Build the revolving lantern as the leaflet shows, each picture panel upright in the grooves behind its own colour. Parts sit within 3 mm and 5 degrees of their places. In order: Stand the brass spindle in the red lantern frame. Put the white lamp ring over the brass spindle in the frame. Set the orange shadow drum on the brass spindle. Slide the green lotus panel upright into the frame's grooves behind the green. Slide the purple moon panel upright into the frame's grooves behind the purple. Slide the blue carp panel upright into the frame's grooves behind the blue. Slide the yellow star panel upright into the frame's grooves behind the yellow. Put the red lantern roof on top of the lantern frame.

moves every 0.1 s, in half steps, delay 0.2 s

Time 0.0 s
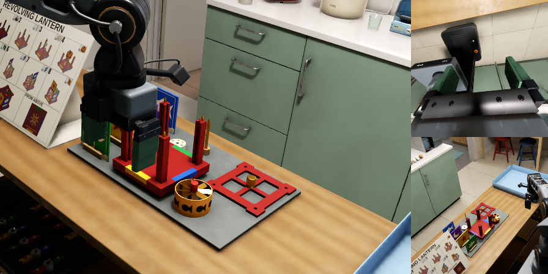C529 R479596410501600500577499436094e396529410

hold
R500494500
R500480500e500482500
R500464500e500464500
R500454500e500456500
R500452500e498458500
R500454500e500458500
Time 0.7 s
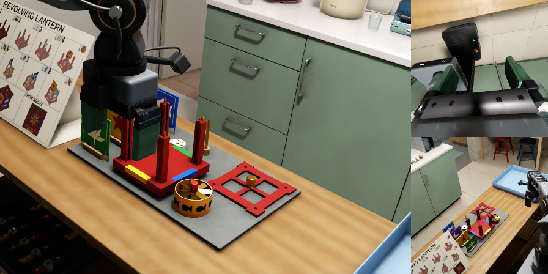C529 R479590410501600500577499436094e396525410

R500464500e502458500
R500480500e504466500
hold
hold
hold
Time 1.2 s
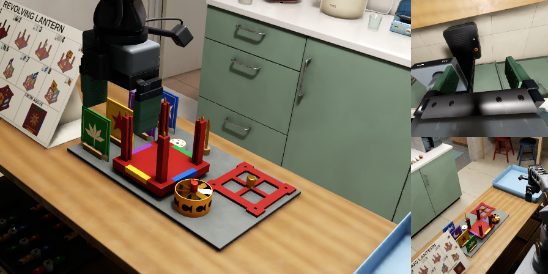C529 R479581410501600500577499436094e396514410

hold
hold
B505500499
B517500497
B532500493
B542500491
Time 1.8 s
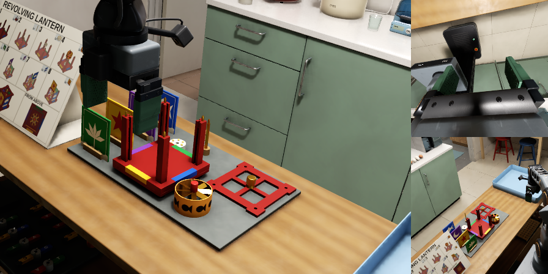C529 R479581410501600500577499436094e396514411

B543500491
B533500493
R498498498 B517500496
hold
hold
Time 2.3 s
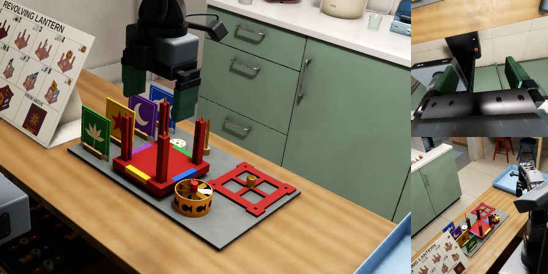C529 R492581423501600500575499434094e409514425

hold
hold
hold
R504500520500492500500
R508500543500486500500
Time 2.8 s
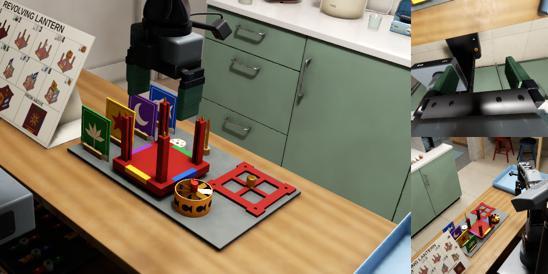C529 R493581423501600500575499434094e410514426

R511502555500482500500
R513502561500478500460
R518502576500472500460
R522504592500468500460
R524506600500464500460
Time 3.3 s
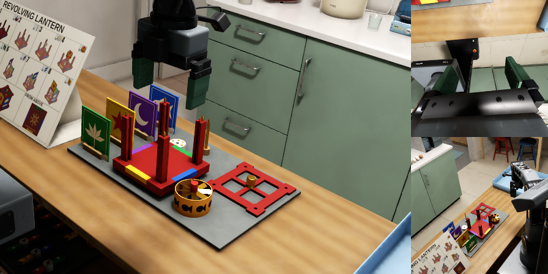C529 R495581434501600500583499444094e412515427

R522508602502464500460
R522512602502464500460
R524514602502464498468
R523518604502464498500
R524520602500464500500
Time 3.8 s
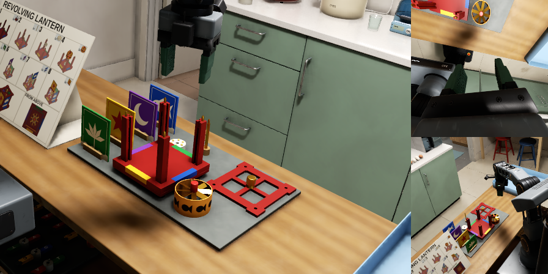C529 R501583460500600500597500474053e422517434

R524522602500462500500
R522526600502462500500
R522532598502464500500
R522538596502464498500
R522546594502464498500
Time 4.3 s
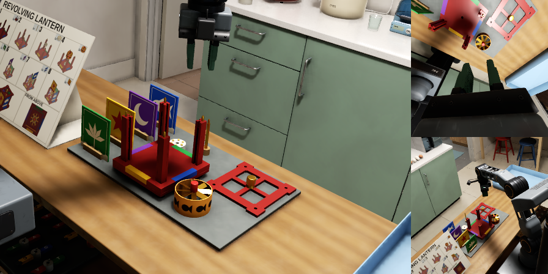C529 R507588488500600500600500509030e435525447

R521550590500464500500
R521558584500464500500
R519568580502464500500
R516578570502464498500
R515586559502464498500
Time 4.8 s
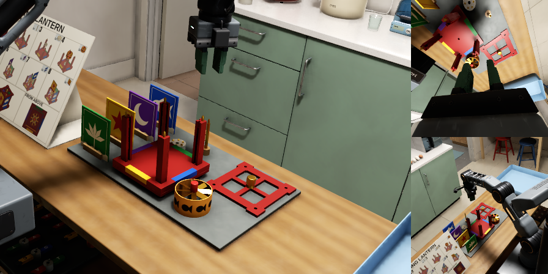C529 R513601513500600500591500541030e446541462

R512588545502464500500
R509588533500466500500
R504576518500474498500
R503556508502484498500
R502540502502490500500
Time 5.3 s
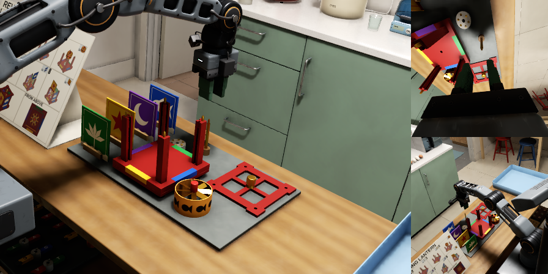C529 R516623528500600500572500569030e453560473

R502530500
R500516500
hold
hold
R500500500
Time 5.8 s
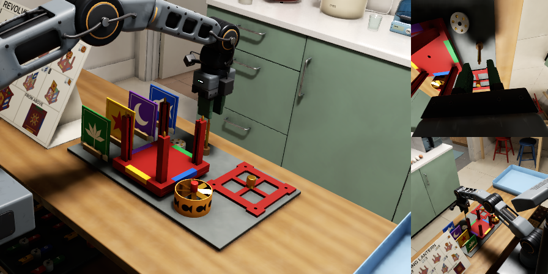C529 R516634529500600501566499575030e455565475

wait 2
R500508502
R498518502
R498532502500500502500
R500544500502500502470
R500548500
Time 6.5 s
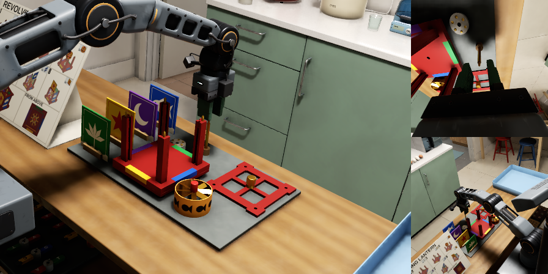C529 R516636530500600501566499575030e455566475

R500542500
R500532500
R500520500
R500508500
R500502500
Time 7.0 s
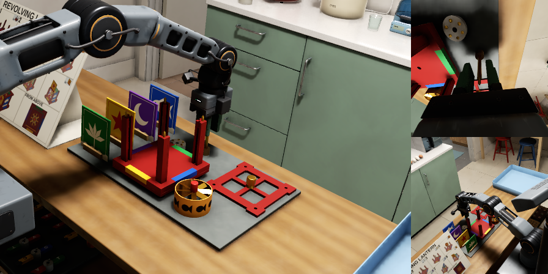C529 R516647530499600501566499575022e456571476

hold
hold
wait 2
R500488500
R500474500
R498460498
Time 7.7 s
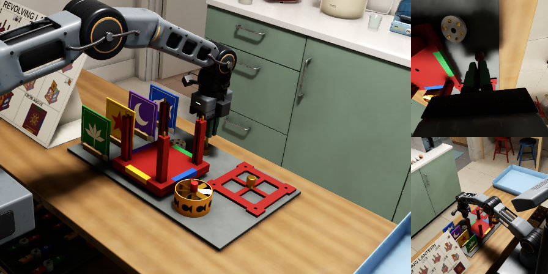C529 R516648530499600501566499575007e456572476

R493454491
R476454474
R456464452
R439474435
R432484426
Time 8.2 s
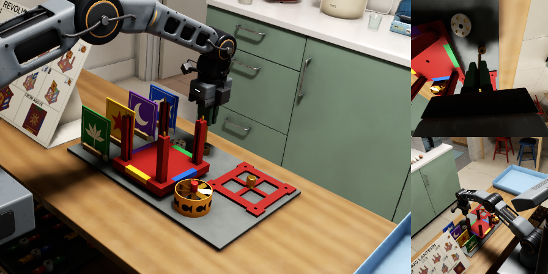C529 R514638527500600501566499575007e454562474

R430492424
R432498426
R445504439
R458510452
R476516472
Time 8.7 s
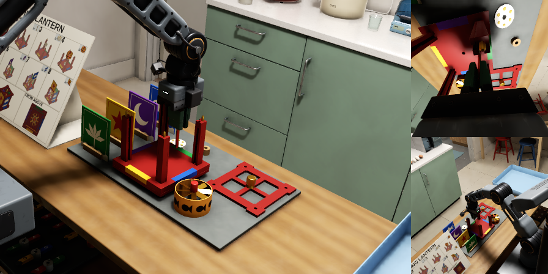C529 R496634509500600502566499575007e443538462

R491518489
R498512498
hold
hold
hold
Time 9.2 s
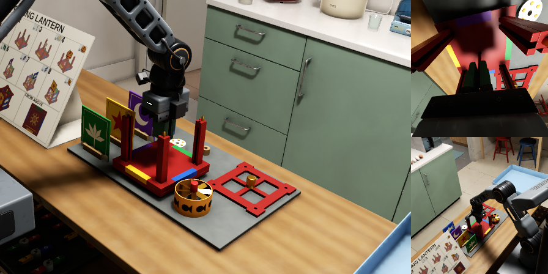C529 R490638502499600501566499575007e440534460

hold
hold
R502502502498498504500
R504508504496498506500
R504516502
R500520500
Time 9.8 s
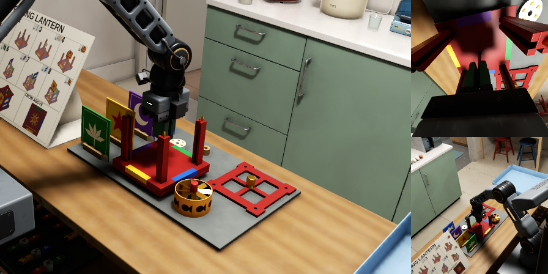C529 R490638502499600501566500575007e441535460

R500518500
R500516500
R500510500
hold
hold
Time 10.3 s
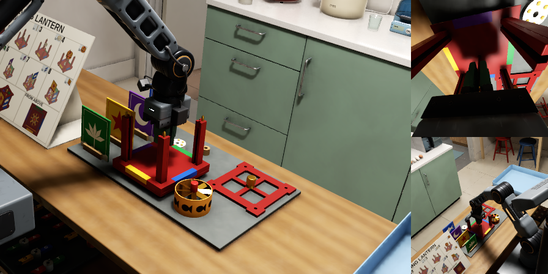C529 R491643502497600499566503576007e443538462

R500500500500500500513
hold
hold
hold
hold
hold
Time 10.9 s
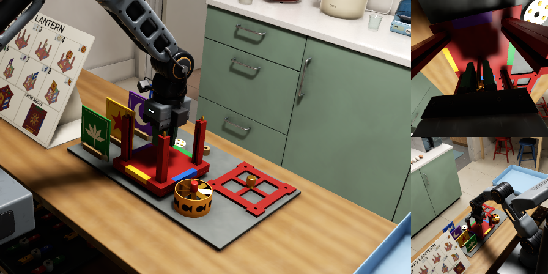C529 R491643502497600499566503576020e443538462

hold
hold
hold
hold
R500488500
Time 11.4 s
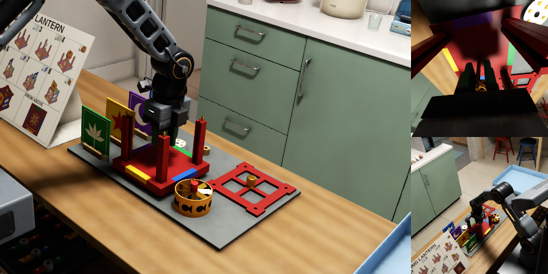C529 R491643502497600499566503576020e443538462

R500472500
R500454500
R500444502500498500536
R502434504500492500500
R505432510500482500500
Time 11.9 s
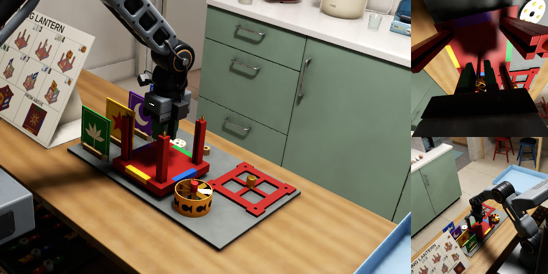C529 R491637502497600499566502576020e441535460

R510446529502472500500
R514462547502466500500
R517482558500464500500
R521494564500462500500
R521500566502462500500
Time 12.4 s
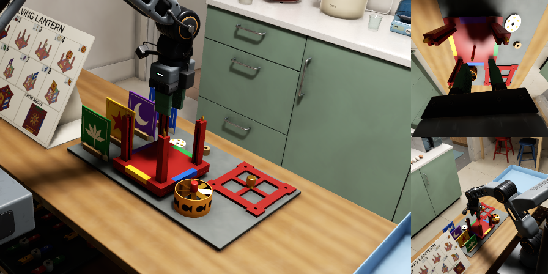C529 R492622508497600500550501587041e438532459

R521502566502464500500
R519506564502464498500
R519514562502462498500
R516530553502462498500
R513548539502464498500
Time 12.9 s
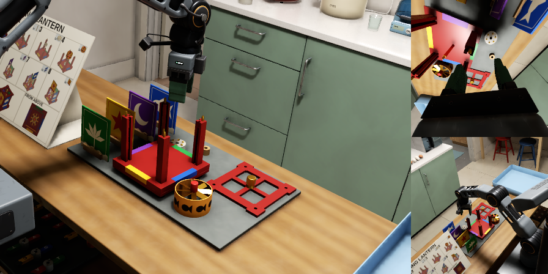C529 R498622526498600499517501599056e443544470

R506562523502464500500
R503566508502464500500
R502568502502466498500
R500570500502470498500
R498570500502484500500
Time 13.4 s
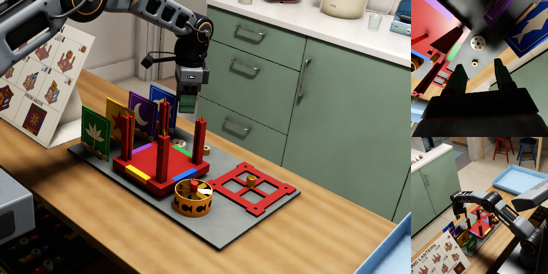C529 R501635535498600500481500598056e447556477

R498568498
R500550498
R500530500500500498500
R500512500
R500504500
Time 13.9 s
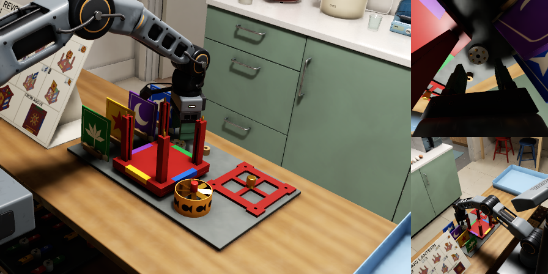C529 R501652535499600501468499595056e450565479

hold
hold
hold
R500512498
R500524498500500502460
R500530498500500502460
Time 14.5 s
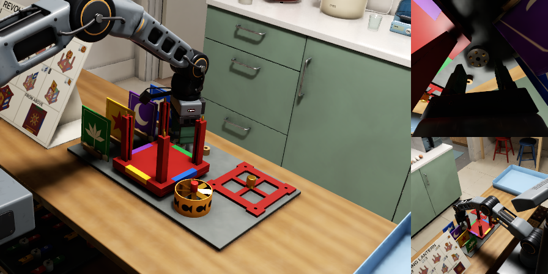C529 R501654535500600501468499595056e450565480

R500524500500500500460
R500514500
hold
R500500500500500500460
R500498500500500500490
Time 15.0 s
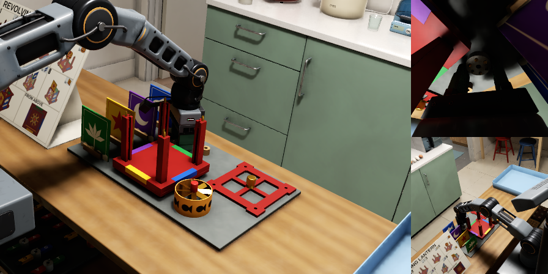C529 R501660535499600500468499595044e451569481

R500498500500500500490
R500500500500500500490
hold
R500500500
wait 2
R500486500
R500470500
R500450500
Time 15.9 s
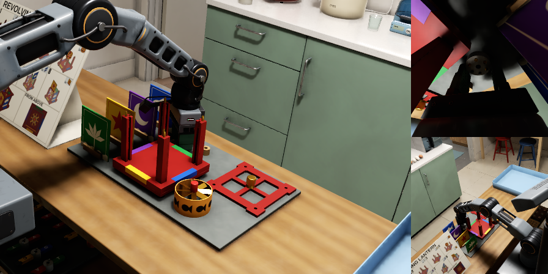C529 R501660535499600500468499595043e451569481

R500436500
R500422500500504500500
R500414500500510500500
R500416500498522500500
R502424500498532500500
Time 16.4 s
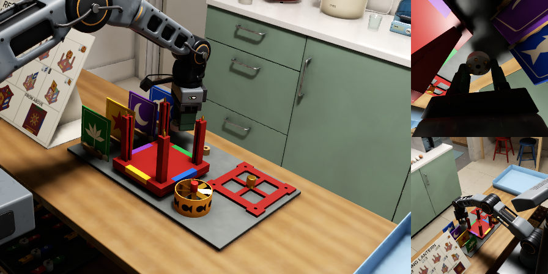C529 R501643535499600501470499595043e449561478

R500428496500538500500
R497430488500538502500
R494438473500538502500
R490448457500538500500
R487470441500538500500
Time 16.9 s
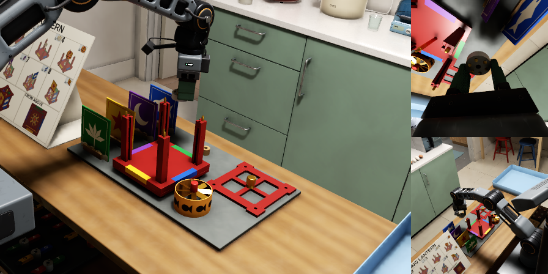C529 R500623533499600501501499600043e445551474

R486488431500538500500
R484500426500538500500
R484504428498538502500
R482512430498538502500
R486520433500538500500
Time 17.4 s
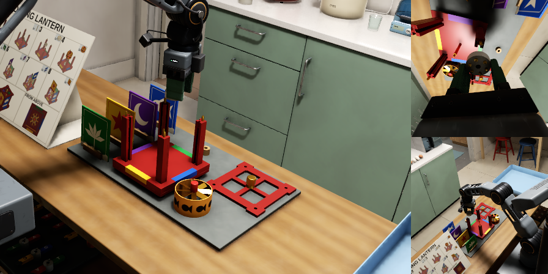C529 R496618515499600502537499593043e440536463

R487532443500536500500
R490542455500534500500
R494540475498520500500
R497528490
R498514498500500500500
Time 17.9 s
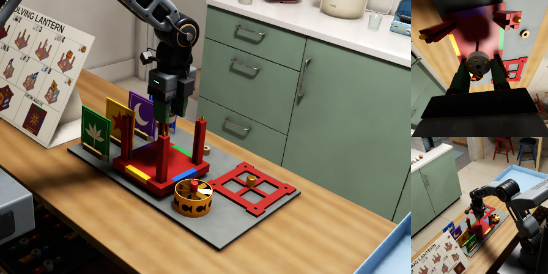C529 R493626500499600502565499576043e437530456

hold
R500500500
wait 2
R500506502
R502512502500500502500
R502518500
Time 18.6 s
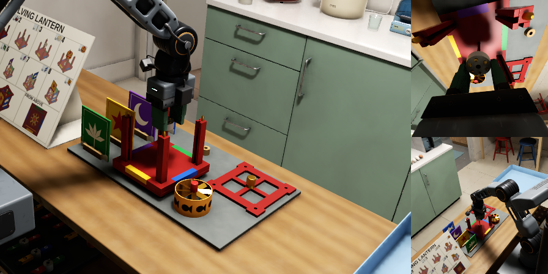C529 R493629500500600502566499575043e438531456

R500522500
R498524500
R500526500
R500536500
R500546500
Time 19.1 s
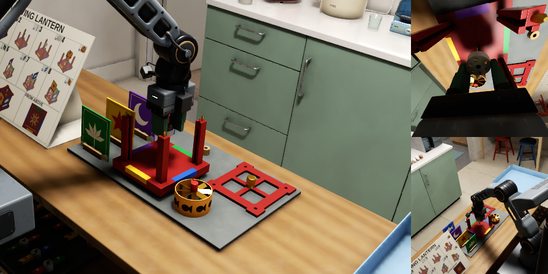C529 R493634500499600502566500575043e440533458

R498546500
R500544500
R500532500
R500520500
hold
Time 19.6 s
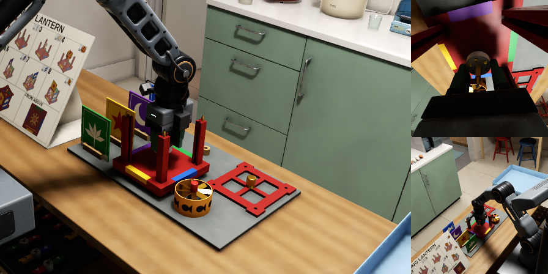C529 R493645500498600502566500575043e444538461

R500502500
hold
hold
R500500500500500500511
hold
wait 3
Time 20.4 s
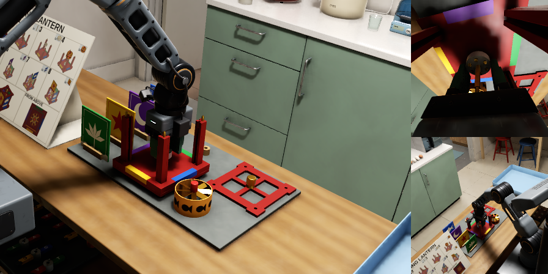C529 R493648500499600502566500575043e445540462

hold
hold
hold
R500488500
R500472500500500500482
R500448500
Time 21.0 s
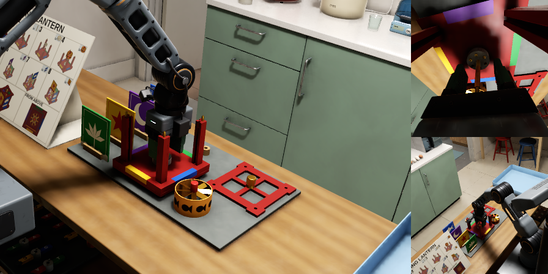C529 R493648500499600502566500575054e445540462

R500428500
R504410496
R509404487
R521418468500500500500
R534438449
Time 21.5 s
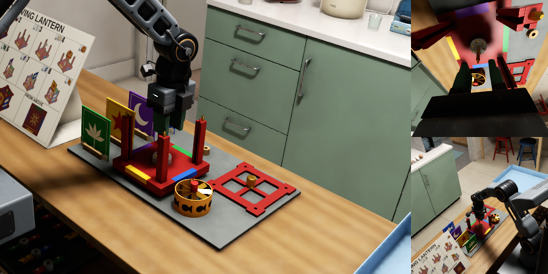C529 R493629499499600502566499575036e440532457

R546464430
R551490418
R547524424
R542552435
R530574452
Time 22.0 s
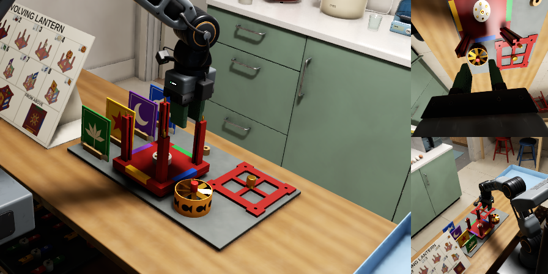C529 R504618482499600502566499575036e438527448

R519584469498500498500
R509580483
R503566492
R500546496
R500528500
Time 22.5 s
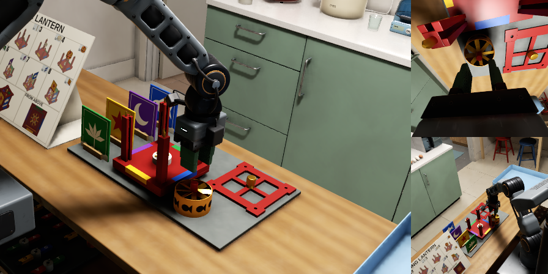C529 R510638473499600501566500575036e449535447

R500512500
hold
R500500500
hold
hold
hold
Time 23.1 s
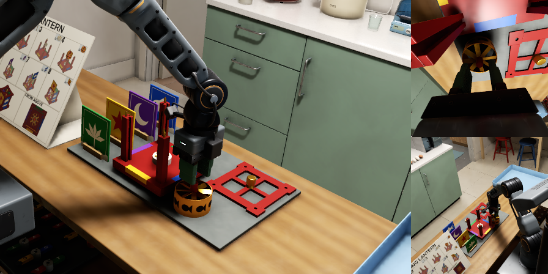C529 R510644472500600501566499575036e452538448

R500506500
R500514500
R500524500
R500530500500500500464
R500526500
R500516500
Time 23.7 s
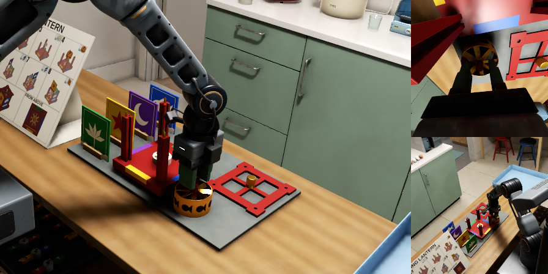C529 R510648472500600501566500575036e453539448

hold
hold
hold
hold
hold
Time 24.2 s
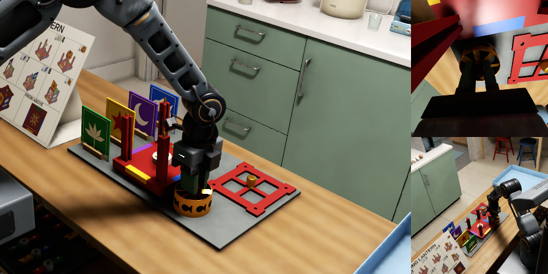C529 R510651473500600501566499575016e455541449

hold
R500488500
R500472500
R500448500
R502426500
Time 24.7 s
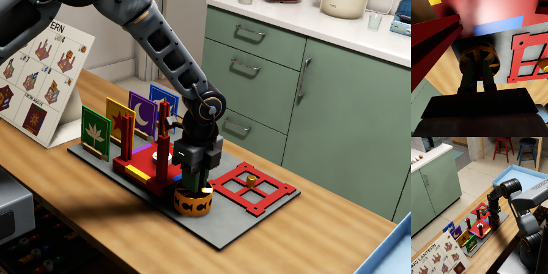C529 R510649473500600501566499575015e454541449

R502408500
R500398500
R495396508
R491398517
R479412534
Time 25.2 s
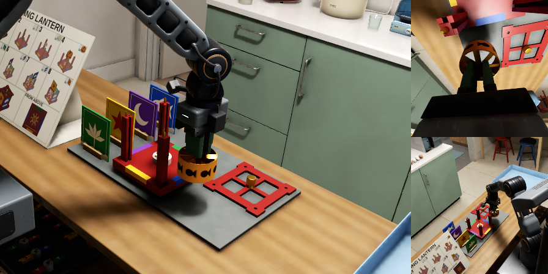C529 R510626473500600501566499575015e445532445

R468426551
R454450568
R447476580
R445504584
R447526578
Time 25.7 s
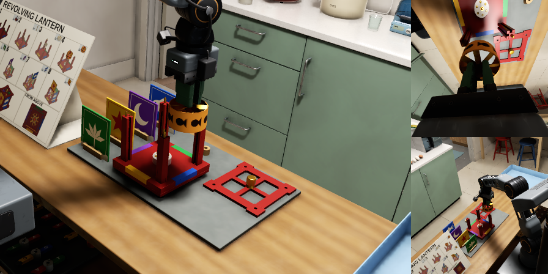C529 R501606486500600501566499575015e434525445

R459552559
R475568538
R488572519
R496568506
R498550500
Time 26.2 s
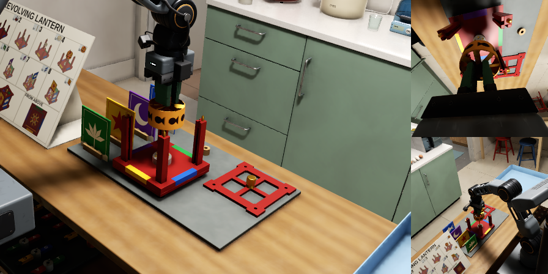C529 R490618502499600501566500575015e433527454

R500530498
R500512498
hold
hold
hold
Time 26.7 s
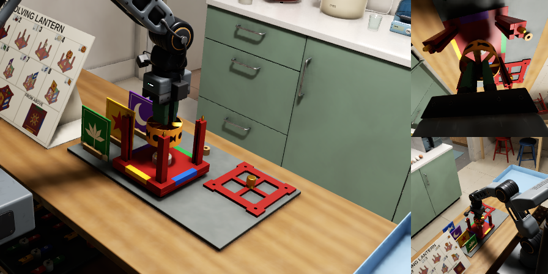C529 R490627502500600501566499575015e437530457

hold
R500504500
R500510500
R500516500
R500518500
R500516500
R500514500
hold
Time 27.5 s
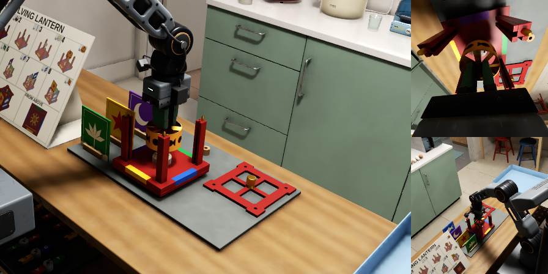C529 R490630502500600501566499575015e438531458

hold
hold
R500502500500500500513
hold
hold
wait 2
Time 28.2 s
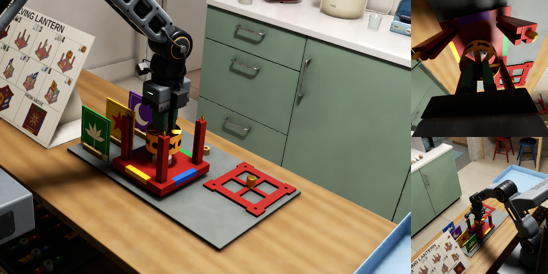C529 R490632502500600501566499575015e438532458

hold
hold
hold
R500488500
R500474500
R496462502
